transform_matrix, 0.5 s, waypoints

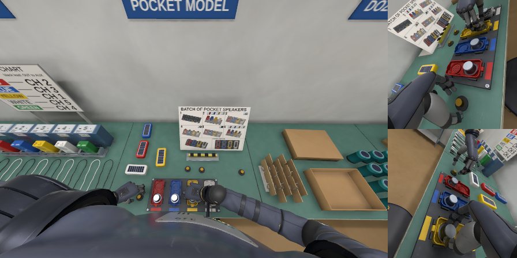R 219 42 36, 0 0 -100, 8 100 0, 24, tips 14 25 125, 24 64 126, 6 65 125, -10 43 56, -22 42 51. L 169 328 41, 0 0 -100, -82 57 0, 43, tips 15 -18 125, 24 -76 126, 6 -76 125, -10 -41 66, -22 -39 60. Base. Camera 121 15 801, 57 11 -81, 20 -98 0
right matrix: -0.997 0.078 0.002 0.219 0.078 0.997 0.002 0.042 -0.001 0.002 -1.000 0.036; gripper: 0.024; thumb: 0.014 0.025 0.125; index: 0.024 0.064 0.126; middle: 0.006 0.065 0.125; ring: -0.010 0.043 0.056; little: -0.022 0.042 0.051
left matrix: -0.566 -0.824 0.001 0.169 -0.824 0.566 0.000 0.328 -0.001 0.000 -1.000 0.041; gripper: 0.043; thumb: 0.015 -0.018 0.125; index: 0.024 -0.076 0.126; middle: 0.006 -0.076 0.125; ring: -0.010 -0.041 0.066; little: -0.022 -0.039 0.060
base: 0.000 0.000 0.000

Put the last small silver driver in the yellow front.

right matrix: -0.995 0.097 0.000 0.218 0.097 0.995 0.002 0.042 0.000 0.002 -1.000 0.035; gripper: 0.023; thumb: 0.014 0.024 0.125; ring: -0.010 0.044 0.056
left matrix: -0.566 -0.824 0.001 0.170 -0.824 0.566 0.000 0.328 -0.001 0.000 -1.000 0.027; gripper: 0.031; thumb: 0.015 -0.024 0.125; index: 0.024 -0.069 0.126; middle: 0.006 -0.071 0.125; little: -0.022 -0.040 0.059
